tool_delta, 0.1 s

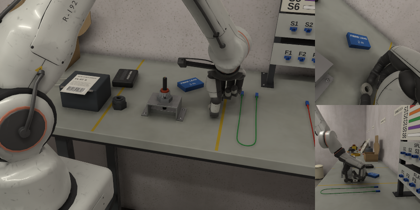R 173 561 920, 0 100 2, 18 -2 98, 13, tips 24 41 154, 25 89 156, 9 62 105, -14 57 93, -30 56 84. Camera 1418, 0 51 86, 100 0 0

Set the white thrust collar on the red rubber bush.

R501499504500500500496t500502500i500498500m500499496r500500497l501500496
